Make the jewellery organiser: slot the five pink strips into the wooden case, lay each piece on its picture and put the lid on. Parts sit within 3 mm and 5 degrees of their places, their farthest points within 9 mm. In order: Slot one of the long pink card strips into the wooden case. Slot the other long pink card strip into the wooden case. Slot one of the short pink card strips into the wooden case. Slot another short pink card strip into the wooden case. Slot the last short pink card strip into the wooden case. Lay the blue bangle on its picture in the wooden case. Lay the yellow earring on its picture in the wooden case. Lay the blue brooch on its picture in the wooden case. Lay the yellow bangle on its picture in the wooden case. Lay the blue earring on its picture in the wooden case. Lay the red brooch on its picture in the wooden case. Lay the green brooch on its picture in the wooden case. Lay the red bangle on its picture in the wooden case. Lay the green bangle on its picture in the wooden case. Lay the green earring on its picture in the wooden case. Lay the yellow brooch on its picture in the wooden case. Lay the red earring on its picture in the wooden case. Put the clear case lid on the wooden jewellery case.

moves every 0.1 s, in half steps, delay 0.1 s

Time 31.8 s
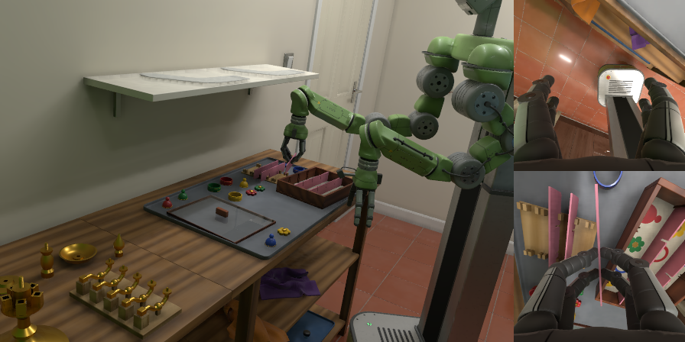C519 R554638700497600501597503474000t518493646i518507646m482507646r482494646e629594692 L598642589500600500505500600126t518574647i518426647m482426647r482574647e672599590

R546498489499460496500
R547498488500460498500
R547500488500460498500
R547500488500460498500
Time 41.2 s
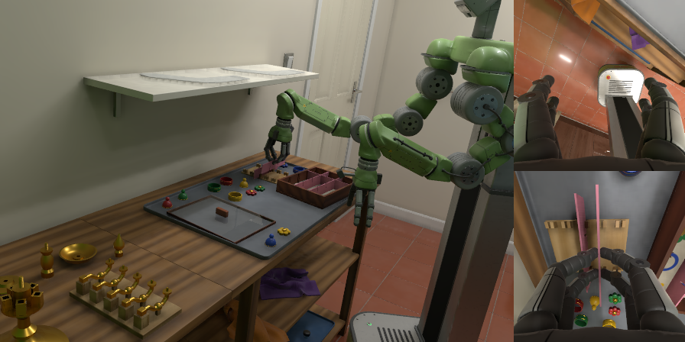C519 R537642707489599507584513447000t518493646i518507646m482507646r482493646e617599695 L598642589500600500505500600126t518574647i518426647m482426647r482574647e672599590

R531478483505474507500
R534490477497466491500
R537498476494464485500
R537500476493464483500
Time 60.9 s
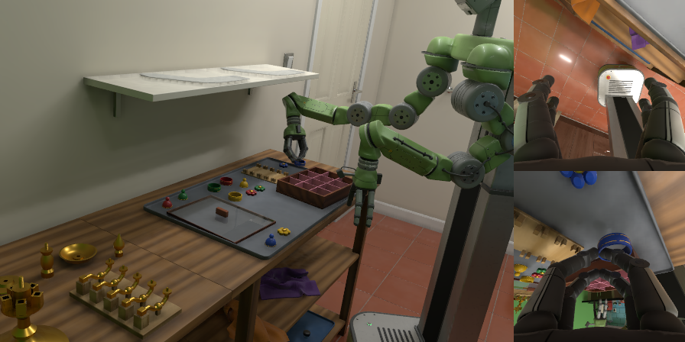C519 R561643724513585448596502528000t518493646i518507646m482505645r482495645e620588718 L598642589500600500505500600126t518574647i518426647m482426647r482574647e672599590

R502488393500506512500
R502492393500506512500
R500494392500506514500
R499496394500506514500
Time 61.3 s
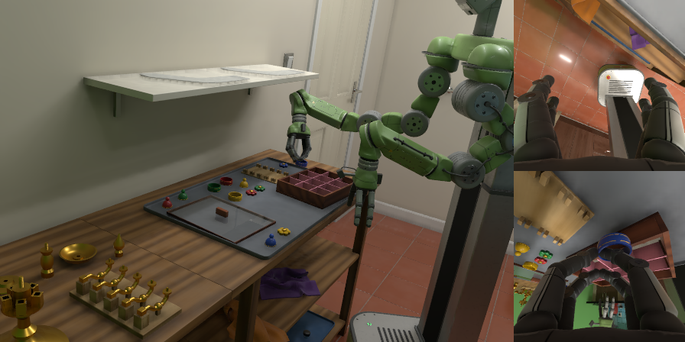C519 R560639704504586449597510524000t518493646i518507646m482505645r482495645e629597707 L598642588500600500505500600126t518574647i518426647m482426647r482574647e672599590

R500496401500506512500
R501494411500504512500
R501496431498504510500
R502496454499502506500
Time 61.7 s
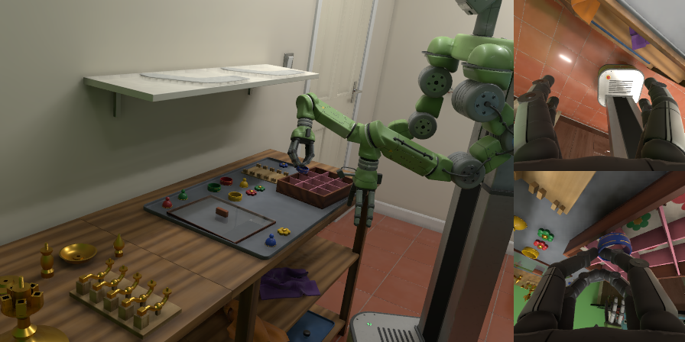C519 R560638684494586450596518520000t518493646i518507646m482505645r482495645e635607698 L598642588500600500505500600126t518574647i518426647m482426647r482574647e672599590

R502498476
R501498492500500502500
hold
hold
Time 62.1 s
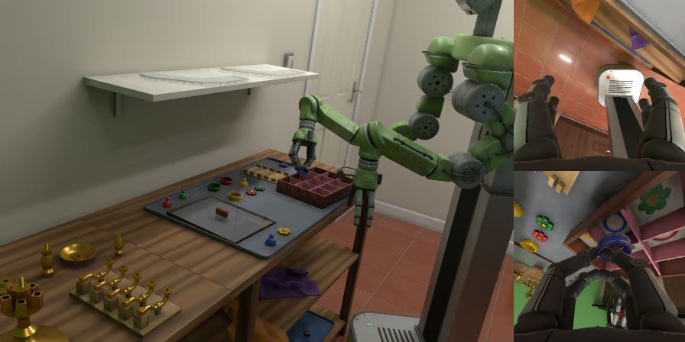C519 R560638677491586450596521519000t518493646i518507646m482505645r482495645e637609695 L598642588500600500505500600126t518574647i518426647m482426647r482574647e672599590

hold
hold
R502518500
R502540502
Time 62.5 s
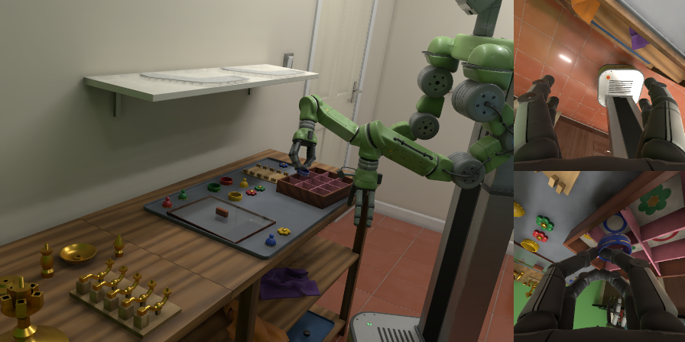C519 R560638678491586450596522519000t518493646i518507646m482505645r482495645e637609695 L598642588500600500505500600126t518574647i518426647m482426647r482574647e672599590

R504548503498500500500
R504540503
R504526503
R502514500t500508496i500488494m500489495r500511495
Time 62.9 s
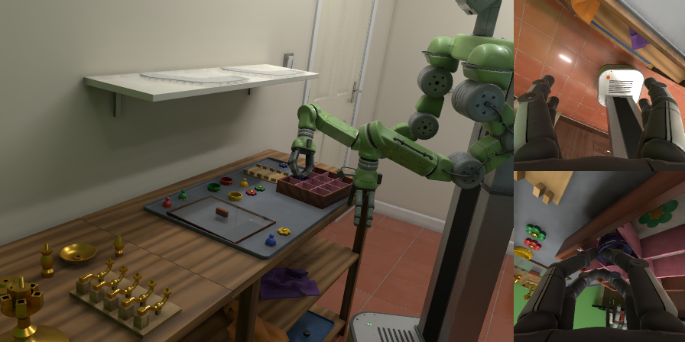C519 R560647678491586449596521519000t518493646i518507646m482505645r482495645e639612695 L598642589500600500505500600126t518574647i518426647m482426647r482574647e672599590

R502506500t500503499i500496499m500496499r500504499
Rt500499500i500501500m500501500r500499500
R502500500t500499500i500501500m500501500r500499500
Rt500498499i500502499m500502499r500498499
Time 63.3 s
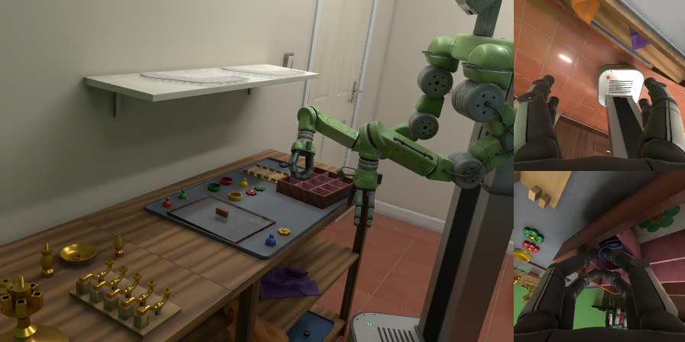C519 R560649678491586449596521519001t518491646i518508647m482507646r482493646e639613695 L598642588500600500505500600126t518574647i518426647m482426647r482574647e672599590

Rt500498499i500502499m500502499r500498499
Rt500497500i500503500m500503500r500497500
Ri500503500m500503500r500497500
Ri500503501m500503501r500497501
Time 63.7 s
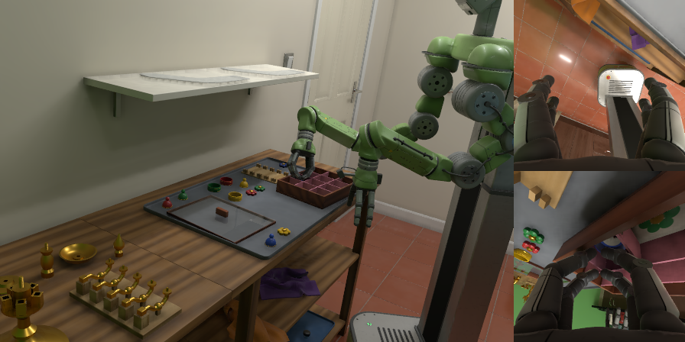C519 R560649678491586449596521519006t518489646i518511646m482509645r482491645e639613695 L598642588500600500505500600126t518574647i518426647m482426647r482574647e672599590

Ri500502500m500503501r500497501
R502496500
R502482500
R500464500500502500500t500497500i500503500m500503500r500497500
R496454499500506500500t500491500i500508500m500508500r500492500
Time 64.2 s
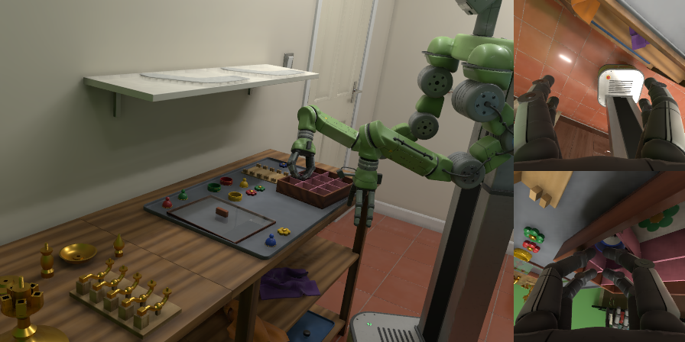C519 R560647678491586449596521519009t518488646i518513646m482512646r482488646e639613695 L598642588500600500505500600126t518574647i518426647m482426647r482574647e672599590

R490452498500512498500m500508500r500492500
R480468497501524496500
R470484495499534496500
R466498496499538496500
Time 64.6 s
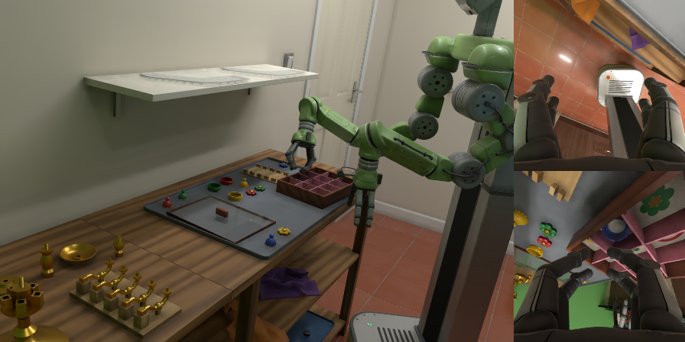C519 R557639678487586450597520510024t518479646i518520646m482519646r482481646e637610696 L598642588500600500505500600126t518574647i518426647m482426647r482574647e672599590

R464498496498538498500
R466498496498538498500
R466496496496540497500
R468500497496540497500
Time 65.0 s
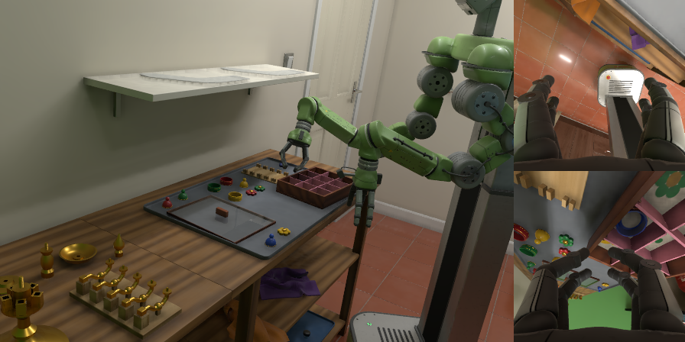C519 R550639677477586454597517483026t518479646i518521646m482521646r482480646e635612695 L598642588500600500505500600126t518574647i518426647m482426647r482574647e672599590

R466500496496538497500
R466498496498538498500
R466498496498540498500
R466500494496540497500
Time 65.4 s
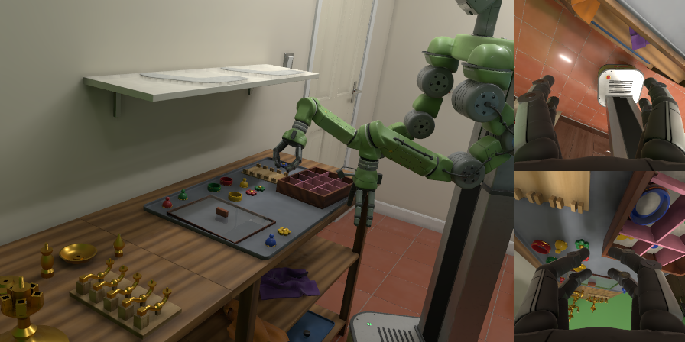C519 R542639677467586460589514457026t518479646i518521646m482521646r482479646e634612693 L598642588500600500505500600126t518574647i518426647m482426647r482574647e672599590

R466498494496538497500
R466500496496538497500
R466498496496540499500
R466498496496540499500
